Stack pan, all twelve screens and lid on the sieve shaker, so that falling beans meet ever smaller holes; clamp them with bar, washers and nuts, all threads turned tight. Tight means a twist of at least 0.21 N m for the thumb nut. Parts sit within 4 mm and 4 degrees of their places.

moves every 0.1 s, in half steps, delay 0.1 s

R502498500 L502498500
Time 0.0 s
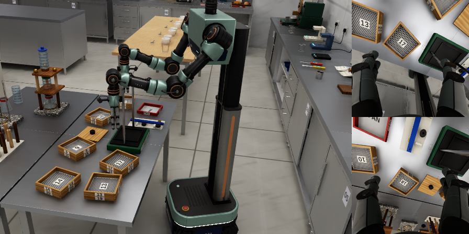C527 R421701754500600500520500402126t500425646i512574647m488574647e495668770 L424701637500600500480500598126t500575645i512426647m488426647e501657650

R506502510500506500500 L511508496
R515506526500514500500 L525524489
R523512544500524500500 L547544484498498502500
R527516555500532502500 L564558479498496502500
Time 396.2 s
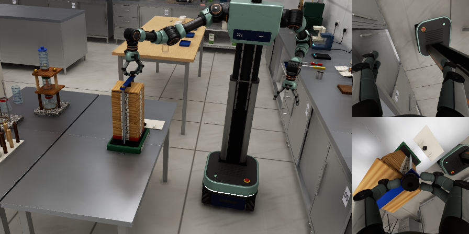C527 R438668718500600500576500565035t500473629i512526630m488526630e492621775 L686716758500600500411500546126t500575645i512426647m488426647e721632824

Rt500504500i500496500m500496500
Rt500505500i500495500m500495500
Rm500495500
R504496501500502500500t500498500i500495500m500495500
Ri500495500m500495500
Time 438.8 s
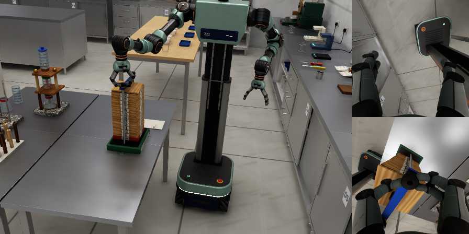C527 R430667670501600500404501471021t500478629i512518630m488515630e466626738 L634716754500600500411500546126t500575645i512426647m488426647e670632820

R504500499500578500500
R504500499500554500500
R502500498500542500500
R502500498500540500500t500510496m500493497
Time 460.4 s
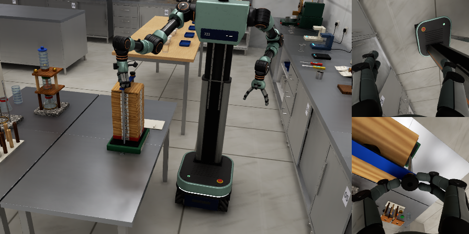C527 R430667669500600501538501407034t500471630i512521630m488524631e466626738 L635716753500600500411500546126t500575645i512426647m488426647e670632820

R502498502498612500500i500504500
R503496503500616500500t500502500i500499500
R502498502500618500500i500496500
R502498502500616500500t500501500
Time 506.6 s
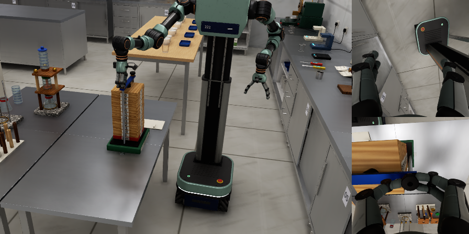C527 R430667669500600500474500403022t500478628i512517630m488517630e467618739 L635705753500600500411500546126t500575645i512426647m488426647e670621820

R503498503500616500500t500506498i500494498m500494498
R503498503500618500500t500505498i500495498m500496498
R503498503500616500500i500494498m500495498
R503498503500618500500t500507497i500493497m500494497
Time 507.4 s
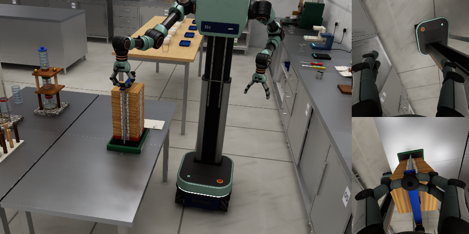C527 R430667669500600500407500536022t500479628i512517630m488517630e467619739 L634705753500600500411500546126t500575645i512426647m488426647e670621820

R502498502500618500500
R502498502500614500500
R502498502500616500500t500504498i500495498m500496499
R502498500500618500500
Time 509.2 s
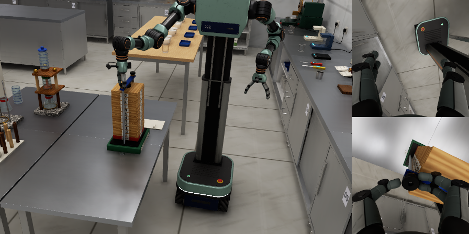C527 R431667669500600500462500593033t500473629i512523630m488523630e467618739 L635705753500600500411500546126t500575645i512426647m488426647e670621820

R502498502500382500500t500501501m500501500
R502498502500382500500
R502498502500380500500i500500501
R502496502500382500500
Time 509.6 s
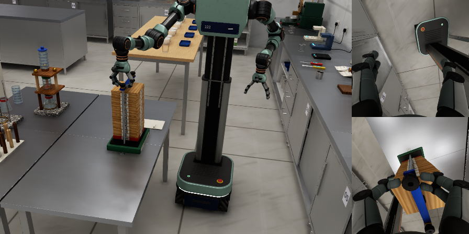C527 R431668669500600500405500533035t500473630i512525630m488526631e467619739 L635705753500600500411500546126t500575645i512426647m488426647e670621820

R502496502500382500500
R502498502500382500500
R502498502500382500500
R502498502500382500500
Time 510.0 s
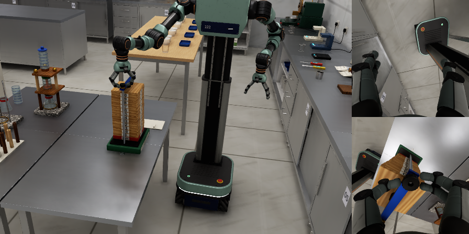C527 R431667669500600500414500449035t500474630i512525631m488526631e467619739 L635705753500600500411500546126t500575645i512426647m488426647e670621820

R500498502500382500500
R500498502500382500500
R502498502500382500500
R502498502500382500500
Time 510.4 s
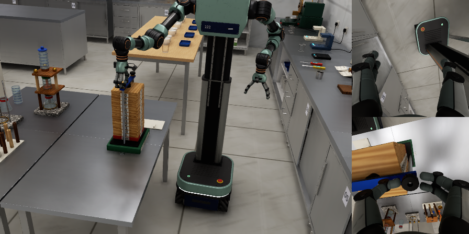C527 R431667669500600500481500402035t500474630i512525631m488525631e467619739 L635705753500600500411500546126t500575645i512426647m488426647e670621820

R502498502500382500500
R502496502500380500500
R502496502500382500500
R500498502500382500500
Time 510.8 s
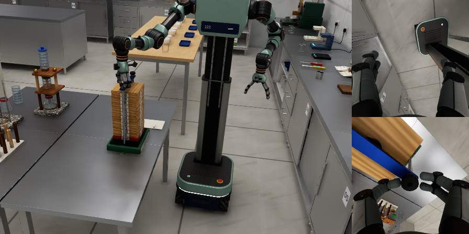C527 R431667669500600500562500422035t500474630i512525631m488525631e467619739 L635705753500600500411500546126t500575645i512426647m488426647e670621820

R500498502500380500500
R502498502500380500500
R502498502500380500500
R502498502500382500500
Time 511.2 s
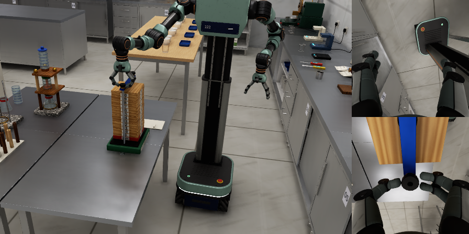C527 R431667669500600500600500497035t500474630i512525631m488525631e467618739 L635705753500600500411500546126t500575645i512426647m488426647e670621820

R502498502500392500500
R502498502500430500500
R502498502500472500500
hold
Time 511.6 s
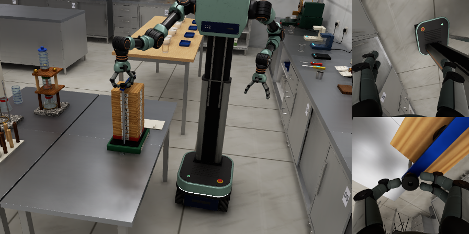C527 R431667669500600500583500556035t500474630i512525631m488525631e467618739 L635705753500600500411500546126t500575645i512426647m488426647e670621820

hold
Rt500504500i500495500m500496500
Rt500505500m500495500
R502498502500502502500i500495500m500495500
Rt500503500i500495500m500495500
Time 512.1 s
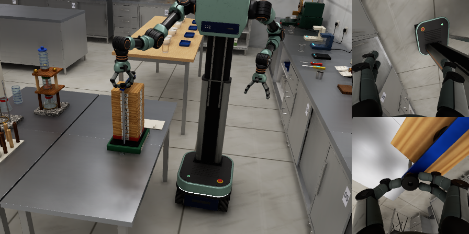C527 R431667669500600500583500556028t500477630i512522631m488522630e467618739 L635705753500600500411500546126t500575645i512426647m488426647e670621820

Rt500497500i500495500m500495500
R502496502500508500500i500498500m500495500
R502496502498544500500t500502498i500498498m500498499
R500498502498584500500t500510496i500493496m500494497
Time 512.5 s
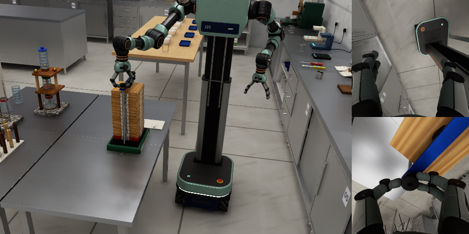C527 R431667669500600500586500551026t500475630i512518631m488518631e467619739 L635705753500600500411500546126t500575645i512426647m488426647e670621820

R500498502500602500500t500515493i500489494m500491495
R500498502500608500500m500491495
R502496502500606500500i500489495m500490495
R502496502500606500500t500513494i500487495m500488495
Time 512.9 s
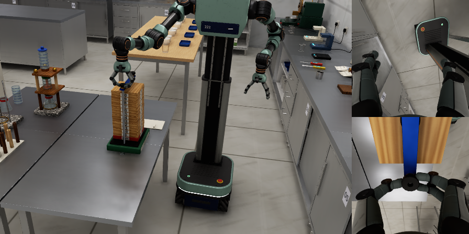C527 R430668669500600500598500480021t500479628i512517630m488517630e467619739 L635705753500600500411500546126t500575645i512426647m488426647e670621820

R502496502500606500500
R502496502498608500500t500514493i500487494
R502498502498608500500
R502498502500608500500
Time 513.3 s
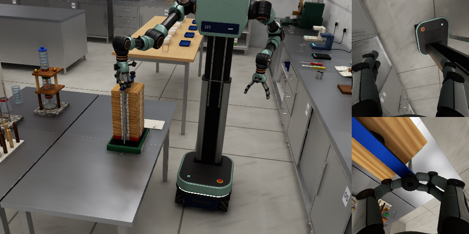C527 R431668669500600500556500417021t500479629i512517630m488516630e467619739 L635705753500600500411500546126t500575645i512426647m488426647e670621820

R502498502500608500500
R502498502500608500500
R502498502500608500500
R502498502500606500500m500488494
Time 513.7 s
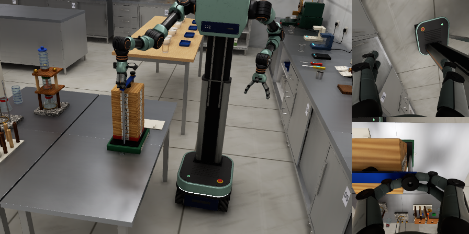C527 R430668669500600500480500402021t500479629i512517630m488516630e467619739 L635705753500600500411500546126t500575645i512426647m488426647e670621820

R502498502500608500500
R502498502500604500500
R502498502500582500500
R502498502500562500500
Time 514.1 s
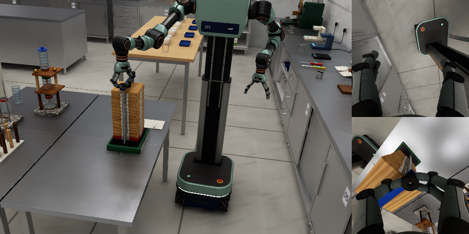C527 R430668669500600500419500441021t500479629i512517630m488516630e467618739 L635705753500600500411500546126t500575645i512426647m488426647e670621820

R502498502500552500500
R502496502500548500500
R502496502500546500500
R502498502500548500500
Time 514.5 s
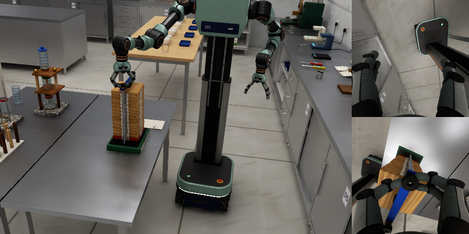C527 R430668669500600500403500476021t500479629i512517630m488516630e467618739 L635705753500600500411500546126t500575645i512426647m488426647e670621820

R503498503500548502500
R503496503500548502500
R502496502500546500500
R502496502498546500500
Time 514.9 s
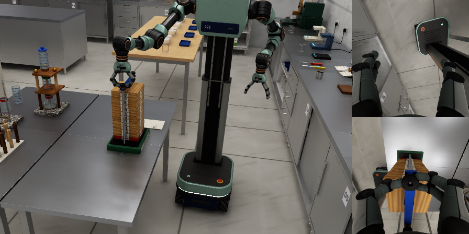C527 R430668669500600500401500510020t500479629i512517630m488516630e467619739 L634705753500600500411500546126t500575645i512426647m488426647e670621820

R502496502498548500500
R502496502500548500500
R502496502500548500500
R503496503500548500500
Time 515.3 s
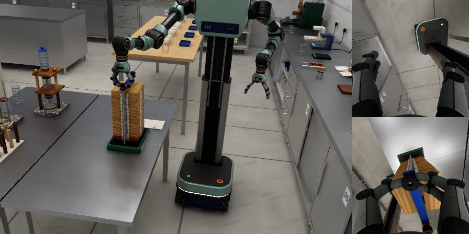C527 R430668669500600500410500543021t500479629i512517630m488516630e467619739 L635705753500600500411500546126t500575645i512426647m488426647e670621820

R502496502500548500500
R502496502500548500500
R503496503500548502500
R502496502500548500500
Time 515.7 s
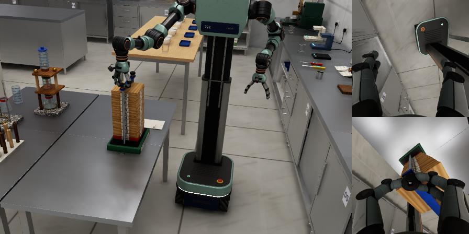C527 R430668669500600500430500572021t500479629i512517630m488516630e467619739 L635705753500600500411500546126t500575645i512426647m488426647e670621820

R502496502500546500500
R502496502500548500500
R502496502500548500500
R502496502500546500500
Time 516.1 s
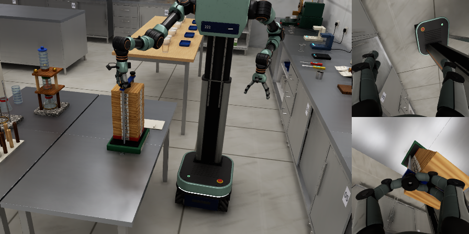C527 R430668669500600500459500591021t500479629i512517630m488516630e467619739 L635705753500600500411500546126t500575645i512426647m488426647e670621820

R502496502500548500500
R502496502500548502500
R502496502500548500500
R502496502500546500500
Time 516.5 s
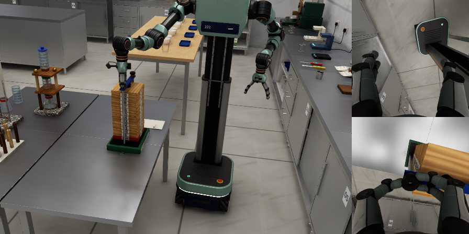C527 R430668669500600500493500600021t500479629i512517630m488516630e467619739 L635705753500600500411500546126t500575645i512426647m488426647e670621820

R502496502500546500500
R502496502500544500500
R502496502498530500500
hold
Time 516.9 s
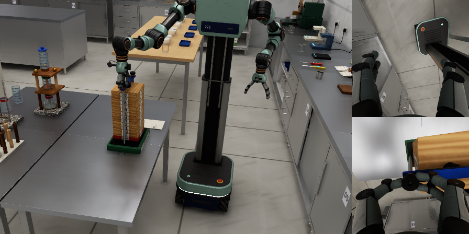C527 R430668669500600500525500597021t500479629i512517630m488516630e467618739 L635705753500600500411500546126t500575645i512426647m488426647e670621820

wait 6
R502494502t500508496i500493497m500494497
Rt500499500i500499500m500499500
R502496502502498500500t500498500i500501500m500501500
R502496502502492500500t500497500i500502500m500502500
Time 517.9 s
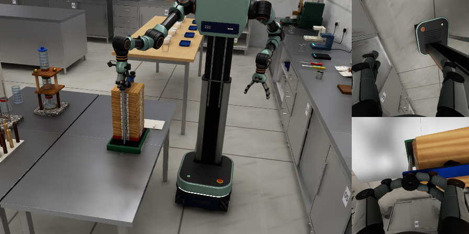C527 R430668669500600500527500596022t500478629i512518631m488517631e467619740 L635705753500600500411500546126t500575645i512426647m488426647e670621820

R502496502500454500500t500497500i500504500m500504500
R502498502500414500500t500495500i500507499m500508499
R502498502500392500500t500497500i500507499m500508499
R502498502500388500500t500499500i500504500
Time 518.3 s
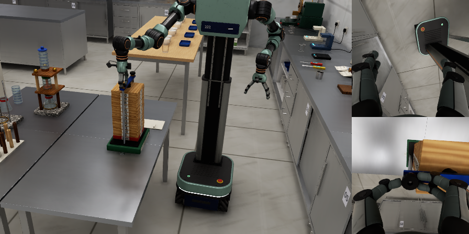C527 R431667669500600500495500600030t500474629i512522631m488521631e467618739 L635705753500600500411500546126t500575645i512426647m488426647e670621820

R502498502500390500500m500502500
R502498502500388500500
R502498502500388500500
R502498502500386500500
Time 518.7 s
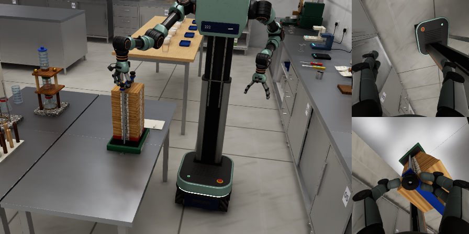C527 R431667669500600500424500565036t500473629i512526631m488526630e467619739 L635705753500600500411500546126t500575645i512426647m488426647e670621820

R502498502500388500500
R502498502500388500500
R502498502500388500500
R502498502500396500500
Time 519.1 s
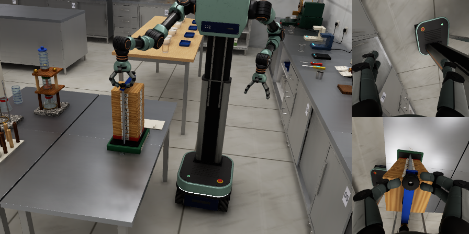C527 R431667669499600500401499489036t500473629i512526631m488526630e467619739 L635705753500600500411500546126t500575645i512426647m488426647e670621820

R502496502500432500500
hold
hold
hold
